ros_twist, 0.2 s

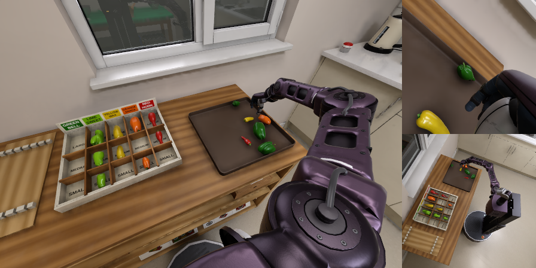R 455 -606 86, 0 0 -100, 97 -24 0, 23, tips 13 14 104, 13 64 105, 5 36 62, -9 34 55, -18 33 50. Base. Head -34 49. Camera 114 -48 582, 54 -37 -75, -56 -83 0

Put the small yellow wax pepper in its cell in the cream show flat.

twist: {linear: {x: 0.034, y: 0.033, z: -0.138}, angular: {x: 0.00, y: -0.01, z: 0.21}}
gripper: {position: 0.019}
thumb: {thumb_x: -0.002, thumb_y: 0.007, thumb_z: 0.000}
index: {index_x: 0.000, index_y: -0.005, index_z: 0.000}
middle: {middle_x: 0.000, middle_y: 0.000, middle_z: 0.000}
ring: {ring_x: 0.000, ring_y: 0.000, ring_z: 0.000}
little: {little_x: 0.000, little_y: 0.000, little_z: 0.000}
cmd_vel: {linear: {x: 0.000, y: 0.000}, angular: {z: 0.00}}
head: {pan: 0.00, tilt: 0.00}
